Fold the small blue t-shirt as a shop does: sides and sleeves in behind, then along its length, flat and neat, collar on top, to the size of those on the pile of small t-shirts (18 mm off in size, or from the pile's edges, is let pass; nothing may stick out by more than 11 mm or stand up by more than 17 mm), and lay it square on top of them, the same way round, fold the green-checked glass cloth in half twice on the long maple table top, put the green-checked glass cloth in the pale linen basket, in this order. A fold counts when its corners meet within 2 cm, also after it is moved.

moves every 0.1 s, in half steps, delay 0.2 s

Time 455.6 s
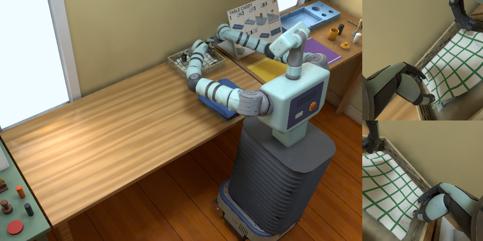C546 R564852731504600494441507581019t513524604i518555605m504555605e646816688 L531853702498600503558504419042t512488604i518433605m503433605e536808608

L512500484507500505500
L510498488506500503500
L507500490504500504500
L506502495
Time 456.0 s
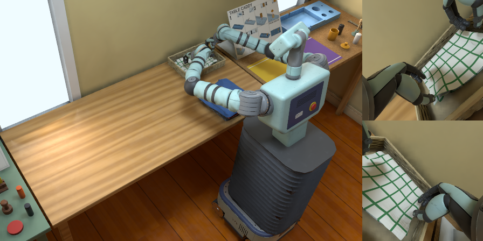C546 R564852731504600494441507581019t513524604i518555605m504555605e646816688 L533854699494599509558511419042t512488604i518433605m503433605e532809603

L503504497
L503506497
L503510497
L501510499
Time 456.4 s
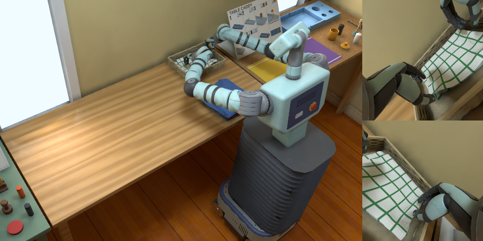C546 R564852731504600494441507581019t513524604i518555605m504555605e646816688 L534855698492599510558513420042t512488604i518433605m503433605e532811602

L501510499
L501512499
L501512499
L500512497
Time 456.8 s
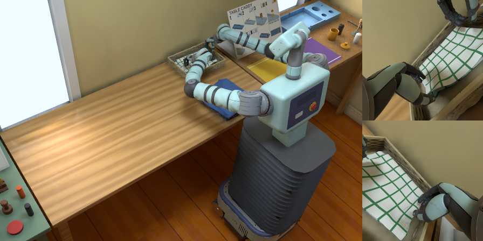C546 R564852731504600494441507581019t513524604i518555605m504555605e646816688 L534858699492599510558513420042t512488604i518433605m503433605e532812602

L500512497
L503508497
L503504497
hold
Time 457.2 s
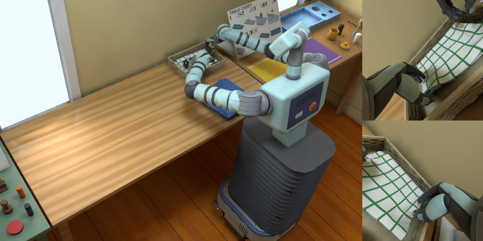C546 R564852731504600494441507581019t513524604i518555605m504555605e646816688 L534862698492599510558513420042t512488604i518433605m503433605e533814602

hold
hold
L501492499
L501488499499500499500
L503482497497500497500
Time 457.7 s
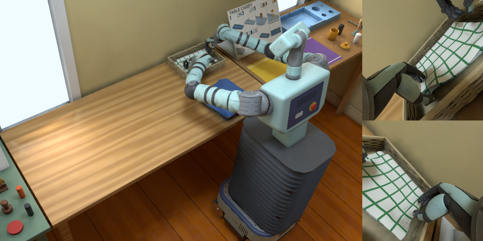C546 R564852731504600494441507581019t513524604i518555605m504555605e646816688 L534862698492599510558513420042t512488604i518433605m503433605e533815602

L503476497496500496500
L501476499496500496500
L501478499494500497500
L501480499493500495500
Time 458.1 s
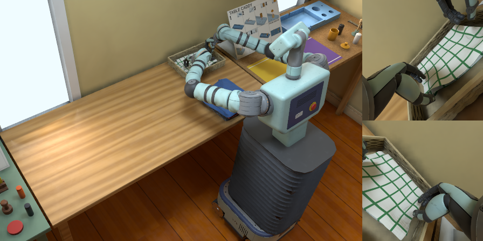C546 R564852731504600494441507581019t513524604i518555605m504555605e646816688 L534859698495600508558509419042t512488604i518433605m503433605e533813602

L501482499493500495500
L500486500493500495500
L497488503494500497500
L497488506496500496500
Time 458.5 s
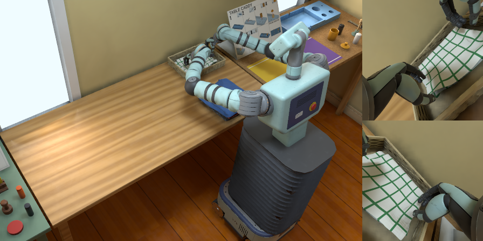C546 R564852731504600494441507581019t513524604i518555605m504555605e646816688 L534855698498600503558503419042t512488604i518433605m503433605e533810604

L495490507495500494500
L493492510494500497500
L493494510494500497500
L495494507
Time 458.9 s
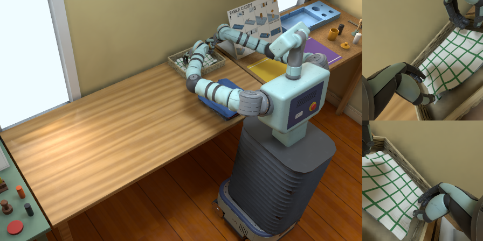C546 R564852731504600494441507581019t513524604i518555605m504555605e646816688 L533854700502600498558498419042t512488604i518433605m503433605e534808607

L496496504499500499500
R503496497
L501496499
hold
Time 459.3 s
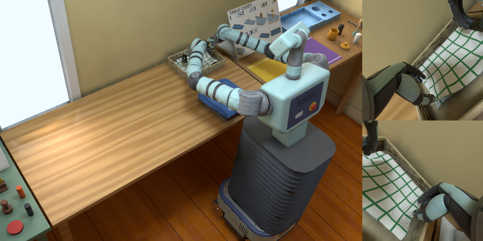C546 R564852731504600494441507581019t513524604i518555605m504555605e646816688 L532854702503600496558494419042t512488604i518433605m503433605e537807609

hold
L503498497
L503500497
L502502496
L503502494
L503504494
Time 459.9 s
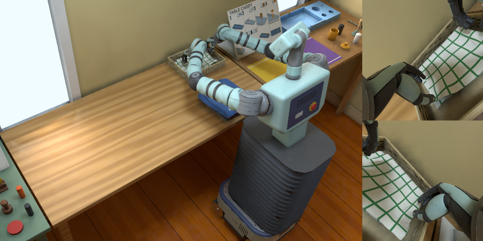C546 R564852731504600494441507581019t513524604i518555605m504555605e646816688 L532854702503600496558495419042t512488604i518433605m503433605e537807610

L503506494501500501500
L504506496
L504506496501500501500
L504506496501500501500
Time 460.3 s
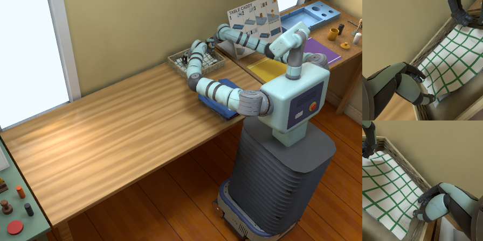C546 R564852731504600494441507581019t513524604i518555605m504555605e646816688 L532856701503600496558495419042t512488604i518433605m503433605e537808609

L503506494501500501500
L503506494501500501500
L502506496503500503500
L501508499
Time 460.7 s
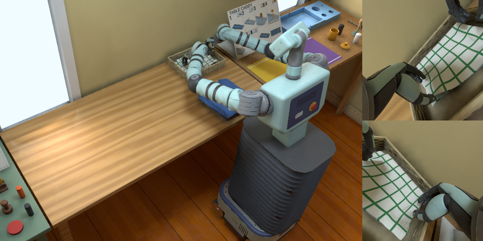C546 R564852731504600494441507581019t513524604i518555605m504555605e646816688 L532858701502600497558497419042t512488604i518433605m503433605e536810608

L501508499503500500500
L501506499503500500500
L501504499503500503500
L501504499
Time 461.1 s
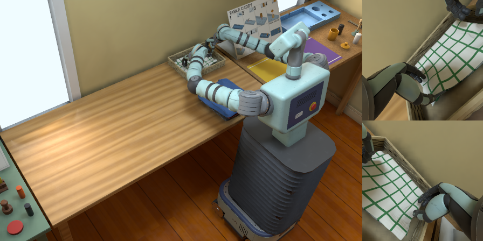C546 R564852731504600494441507581019t513524604i518555605m504555605e646816688 L532861701501600499558499419042t512488604i518433605m503433605e536811608

L501504499501500501500
L501502499
L501500499
hold
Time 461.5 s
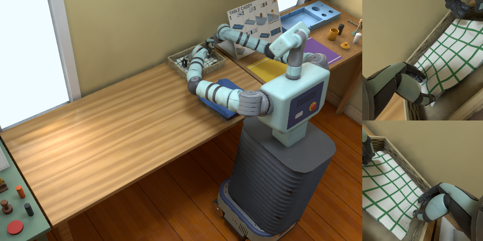C546 R564852731504600494441507581019t513524604i518555605m504555605e646816688 L532862701499600500558500419042t512488604i518433605m503433605e537812607

L500498497
hold
hold
L503496497503500500500
L503498497
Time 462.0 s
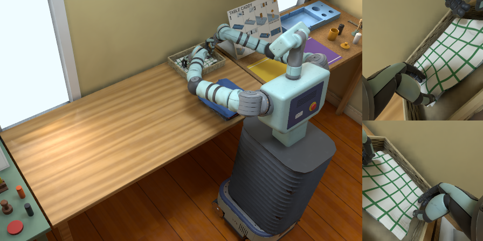C546 R564852731504600494441507581019t513524604i518555605m504555605e646816688 L532863701499600500558500419042t512488604i518433605m503433605e537813607

L501500499501500501500
L501500499501500501500
L503498497501500501500
L503498497501500501500
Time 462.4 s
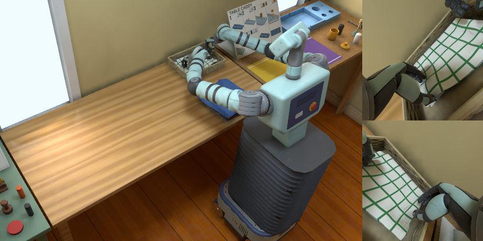C546 R564852731504600494441507581019t513524604i518555605m504555605e646816688 L532863701499600501558502419042t512488604i518433605m503433605e536813607

hold
L500496497
hold
L501496499
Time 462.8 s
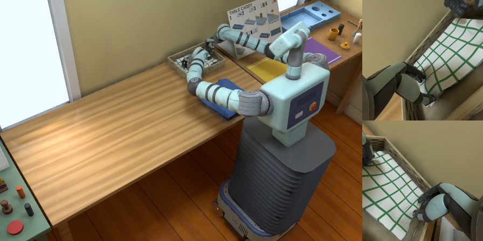C546 R564852731504600494441507581019t513524604i518555605m504555605e646816688 L532863701498600502558503419042t512488604i518433605m503433605e536813607

hold
L503496497501500501500
L503498497
hold
hold
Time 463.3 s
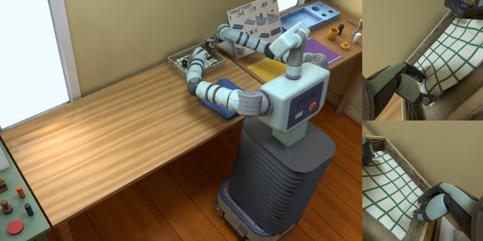C546 R564852731504600494441507581019t513524604i518555605m504555605e646816688 L532863701498600503558504419042t512488604i518433605m503433605e536813607

hold
L502498496t500504500i500497500m500496500
L503498494t500506500i500495500m500494500
L505496493e499494501
L505496493
L504496496
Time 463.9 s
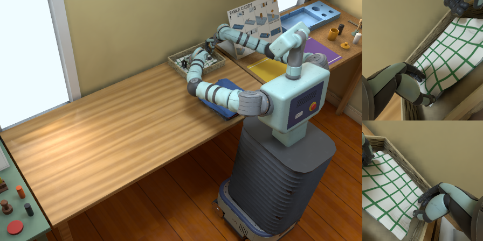C546 R564852731504600494441507581019t513524604i518555605m504555605e646816688 L532864701498600503558504419048t512491605i518430606m503430605e536814606

hold
L502496496
L502496496
hold
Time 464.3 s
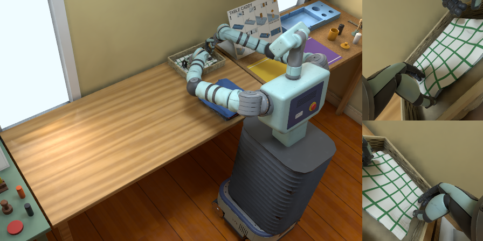C546 R564852731504600494441507581019t513524604i518555605m504555605e646816688 L533864700498600503558504419053t512493604i518428605m503428605e535813606

hold
L501492499
L501488499
L503484497
L503480497
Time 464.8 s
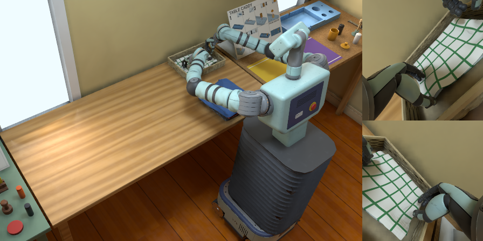C546 R564852731504600494441507581019t513524604i518555605m504555605e646816688 L533863700498600503558504419053t512493604i518428605m503428605e535813606

L501478499
L501478499
L501478499
L501480499
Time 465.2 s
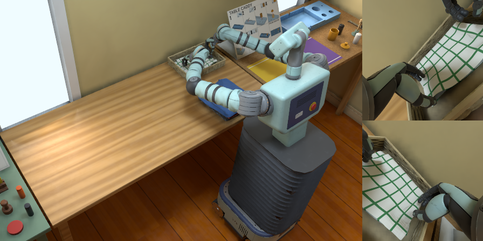C546 R564852731504600494441507581019t513524604i518555605m504555605e646816688 L533859700498600503558504419053t512493604i518428605m503428605e535811606

L500482500
L500486500
hold
L500496497
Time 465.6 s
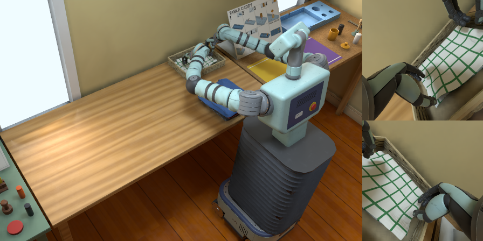C546 R564852731504600494441507581019t513524604i518555605m504555605e646816688 L533856701498600503558504419053t512493604i518428605m503428605e534810606

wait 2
L503496497t500496500i500502500m500503500
L504496499t500494500i500504500m500505500
L506494500i500504500
L506494500501500501500t500495500i500505500m500505500
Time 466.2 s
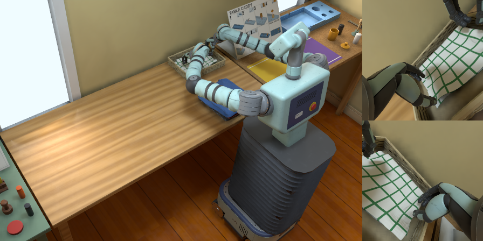C546 R564852731504600494441507581019t513524604i518555605m504555605e646816688 L532856701498600503558504419052t512493604i518428605m503428605e534809606

L506496500t500496500i500505500m500505500
L506496500t501500500i500501500m500500501
L506494500t501495499i500503499m500501500
L507494502503500500500t500499500i500502500m500502500
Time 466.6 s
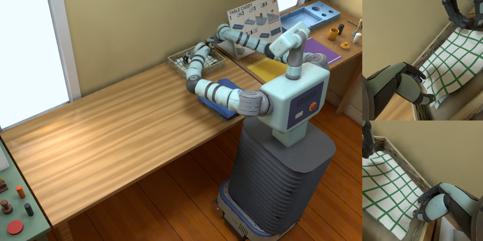C546 R564852731504600494441507581019t513524604i518555605m504555605e646816688 L533855701497600503558504419040t512487605i518434606m503434605e535809606

Lt500497500i500503500
L504496499t500492499i500506499m500504499
L504498499t499500500i500501500m500501500
L501500499t500502500i500499500
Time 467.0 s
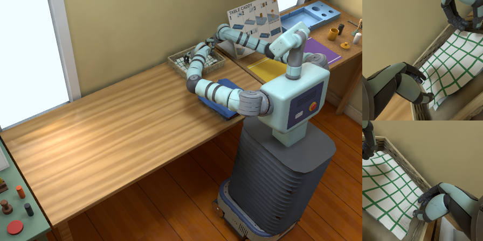C546 R564852731504600494441507581019t513524604i518555605m504555605e646816688 L534855702497600504558505419035t513484604i518437605m503436605e535809607

L500504500
L500506500
L501506499i500499500
L501506499
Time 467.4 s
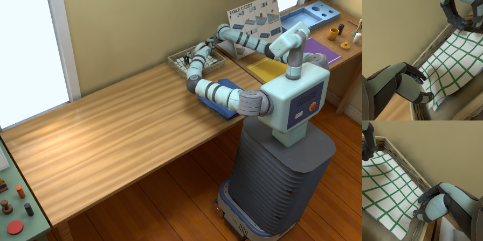C546 R564852731504600494441507581019t513524604i518555605m504555605e646816688 L534856702497600504558505419033t513483604i518438605m503437605e535810607

L500508500
L499508499
L500508500
L500508500501500501500
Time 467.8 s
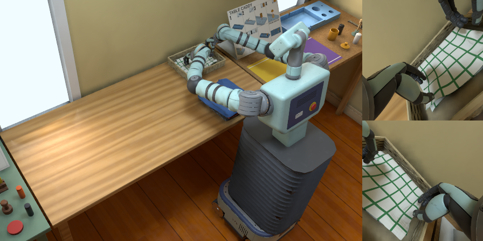C546 R564852731504600494441507581019t513524604i518555605m504555605e646816688 L534858703497600504558505419034t513484604i518437605m503437605e536811607

L500508500
L500506500
L500506500
L500506500
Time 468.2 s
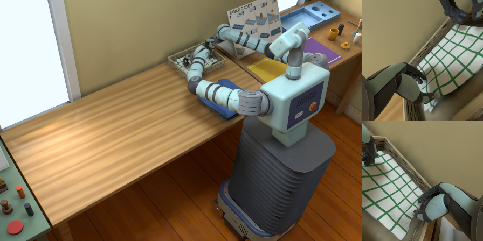C546 R564852731504600494441507581019t513524604i518555605m504555605e646816688 L533861703497600505558506419034t513484604i518437605m503437605e537812607

L501504499
L501502499
hold
hold
